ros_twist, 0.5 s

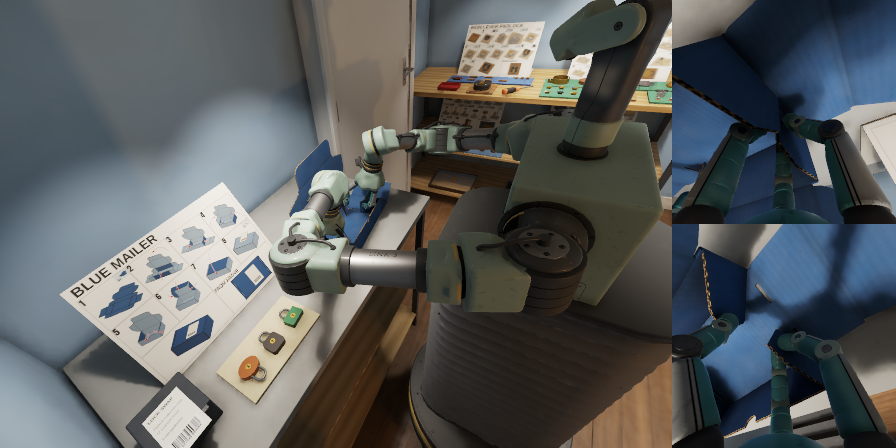R 521 -124 47, 21 3 -98, -88 -42 -20, 37, tips 0 -64 146, 8 -4 142, -6 -4 141. L 547 83 27, 22 1 -98, -7 100 0, 0, tips 0 7 145, 3 -6 145, -6 -5 144. Base. Camera 94 582 677, 48 -59 -65, -84 -53 -13

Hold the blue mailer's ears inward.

right_twist: {linear: {x: 0.006, y: -0.019, z: -0.001}, angular: {x: 0.20, y: -0.45, z: -0.40}}
right_gripper: {position: 0.035}
right_thumb: {thumb_x: 0.000, thumb_y: 0.000, thumb_z: 0.000}
right_index: {index_x: 0.000, index_y: 0.000, index_z: 0.000}
right_middle: {middle_x: 0.000, middle_y: 0.000, middle_z: 0.000}
left_twist: {linear: {x: 0.000, y: 0.000, z: 0.000}, angular: {x: 0.00, y: 0.00, z: 0.00}}
left_gripper: {position: 0.036}
left_thumb: {thumb_x: 0.000, thumb_y: 0.000, thumb_z: 0.000}
left_index: {index_x: 0.000, index_y: 0.000, index_z: 0.000}
left_middle: {middle_x: 0.000, middle_y: 0.000, middle_z: 0.000}
cmd_vel: {linear: {x: 0.000, y: 0.000}, angular: {z: 0.000}}
